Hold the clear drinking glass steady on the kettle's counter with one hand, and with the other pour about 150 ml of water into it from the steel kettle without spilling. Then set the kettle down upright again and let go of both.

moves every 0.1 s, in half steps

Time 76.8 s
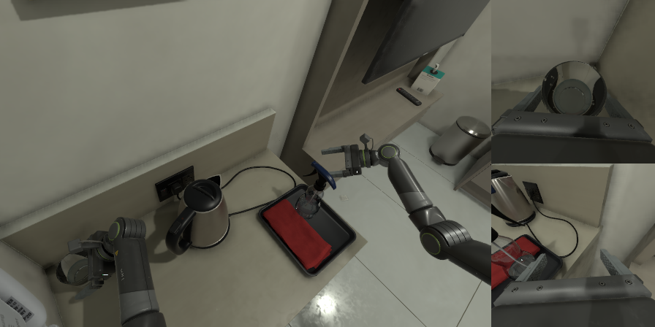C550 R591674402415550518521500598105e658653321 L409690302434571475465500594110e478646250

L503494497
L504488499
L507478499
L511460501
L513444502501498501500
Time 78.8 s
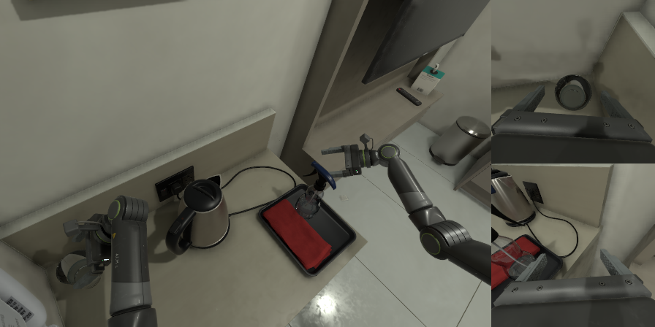C550 R591674402415550518521500598105e658653321 L415668304436571471459500591110e474637250

L517424501500486500500
L516434499500488500500
L511452501500492500500
L507470499
L503486497500498500500
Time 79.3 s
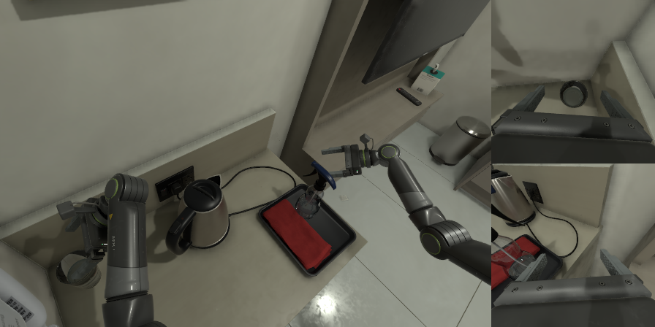C550 R591674402415550518521500598105e658653321 L417655304438571466452500588110e472631254

L503494497
hold
L503498497
hold
hold
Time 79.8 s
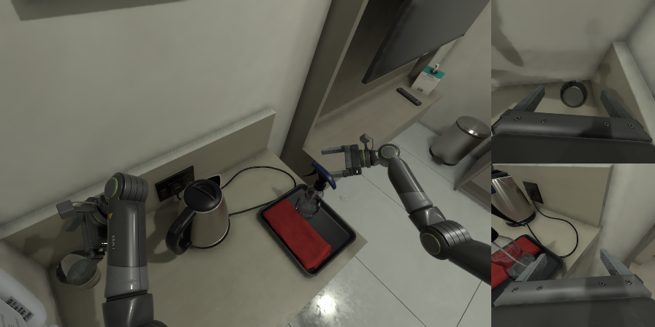C550 R591674402415550518521500598105e658653321 L417655304438571466452501588110e472631254

hold
hold
hold
hold
hold
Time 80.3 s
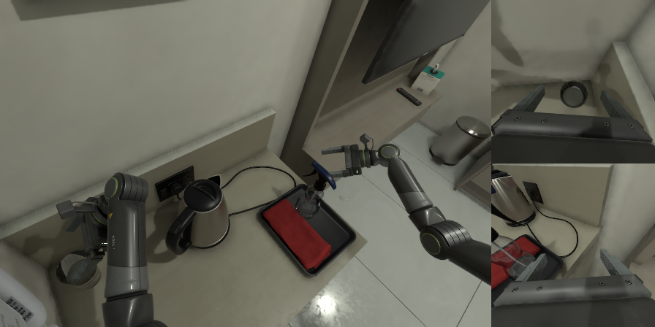C550 R591674402415550518521500598105e658653321 L417655304438571466452501588110e472631254

hold
hold
hold
hold
hold
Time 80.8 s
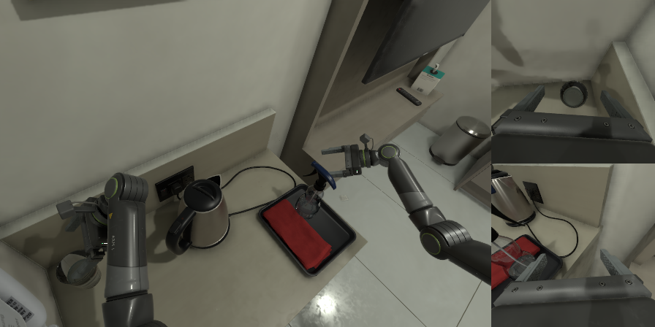C550 R591674402415550518521500598105e658653321 L417655304438571466452501588110e472631254

done
